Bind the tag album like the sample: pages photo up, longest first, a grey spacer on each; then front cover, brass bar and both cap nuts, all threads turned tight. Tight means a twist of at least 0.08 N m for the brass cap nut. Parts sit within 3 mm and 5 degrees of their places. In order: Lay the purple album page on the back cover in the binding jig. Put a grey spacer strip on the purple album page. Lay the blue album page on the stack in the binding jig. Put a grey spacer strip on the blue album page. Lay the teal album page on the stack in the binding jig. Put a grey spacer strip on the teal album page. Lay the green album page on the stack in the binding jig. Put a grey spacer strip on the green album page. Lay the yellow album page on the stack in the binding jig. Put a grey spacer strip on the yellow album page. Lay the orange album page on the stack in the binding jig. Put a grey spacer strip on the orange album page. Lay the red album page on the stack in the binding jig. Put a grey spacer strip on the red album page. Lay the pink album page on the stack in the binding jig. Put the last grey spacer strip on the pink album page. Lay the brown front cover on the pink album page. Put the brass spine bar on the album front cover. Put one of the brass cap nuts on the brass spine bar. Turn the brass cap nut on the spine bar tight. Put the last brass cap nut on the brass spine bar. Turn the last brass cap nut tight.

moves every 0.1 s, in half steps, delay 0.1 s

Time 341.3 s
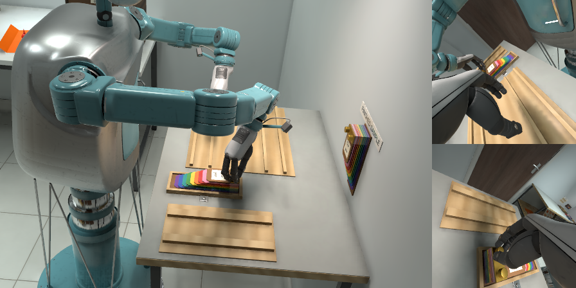C534 R527685490500600500429500430007t516535624i524556625m506558625e507617455 L514676564500600500506500600065t515493624i521413625m504413625e481647645

R497500501500610500500t501516495i498493497m500493497e490512454
R497500501500610500500m500494497
R499498502500608500500i498495498e479504432
R499500502503608499500t500514496i499496499m500495498
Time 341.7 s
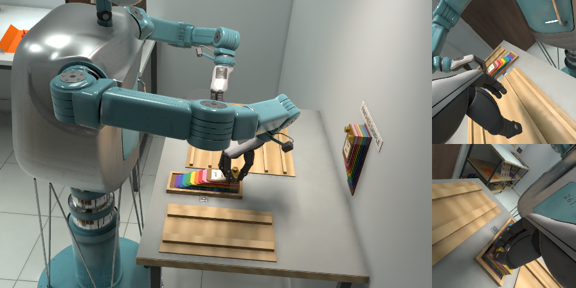C534 R527686490500600499400500501006t516535624i523554625m506558625e505620446 L514676564500600500506500600065t515493624i521413625m504413625e480647645

R499500502503608499500t500511496i500497499m500495498e463498413
R501500503502608501500
R501500503500608500500e451488418
R502500501500608500500
